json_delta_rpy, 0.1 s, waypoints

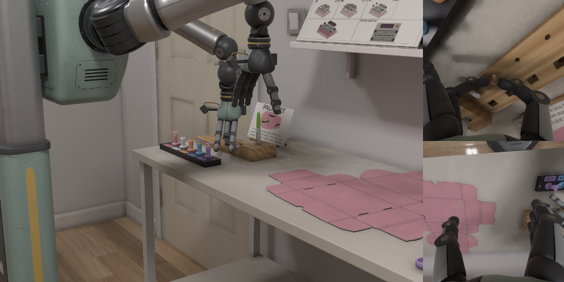R 463 -225 208, 0 0 -100, -1 100 0, 126, tips 0 -75 145, 23 74 147, 0 74 147, -23 74 147. L 576 58 26, 0 0 -100, 73 68 0, 12, tips 0 16 129, 23 -101 130, 0 -14 130, -23 -99 132. Base. Camera -445 -1340 448, 55 80 -23, 83 -56 -1

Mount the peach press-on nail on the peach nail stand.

{"right": {"position": {"x": -0.1, "y": 0.4, "z": 0.4}, "rotation": {"roll": 0.0, "pitch": -0.6, "yaw": 0.3}, "thumb": {"thumb_x": 0.0, "thumb_y": 0.1, "thumb_z": 0.0}, "index": {"index_x": 0.0, "index_y": -0.1, "index_z": 0.0}, "middle": {"middle_x": 0.0, "middle_y": -0.1, "middle_z": 0.0}, "ring": {"ring_x": 0.0, "ring_y": -0.1, "ring_z": 0.0}}, "left": {"position": {"x": -0.7, "y": 0.1, "z": -0.7}, "grip": 0.02, "thumb": {"thumb_x": 0.0, "thumb_y": -3.9, "thumb_z": 0.0}, "index": {"index_x": 0.0, "index_y": 0.1, "index_z": -0.3}, "middle": {"middle_x": 0.0, "middle_y": 5.2, "middle_z": 0.0}, "ring": {"ring_x": 0.0, "ring_y": -3.0, "ring_z": -2.9}}, "base": {"forward": 0.5, "left": 0.5, "turn_left": 0.0}}
